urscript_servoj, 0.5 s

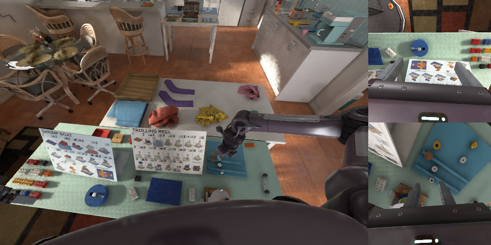R joints 75 59 -108 108 -62 -18 -66, 382 -259 182, 1 0 -100, 38 -93 1, 39. L joints 56 112 -68 112 -75 7 74, 279 534 355, 0 0 -100, 34 94 0, 110. Torso joints 929. Base. Camera 130 -9 852, 60 -9 -79, -15 -99 0
servoj([1.3033, 1.0248, -1.8913, 1.8904, -1.0771, -0.3073, -1.1451]) # right
rq_move(164) # right
servoj([0.9711, 1.9507, -1.1935, 1.9514, -1.3166, 0.1263, 1.2835]) # left
rq_move(0) # left
set_torso([0.929])
set_base([0.000, 0.000, 0.0000])

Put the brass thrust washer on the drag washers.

servoj([1.2556, 0.9640, -1.8874, 1.7593, -1.0269, -0.2882, -1.1325]) # right
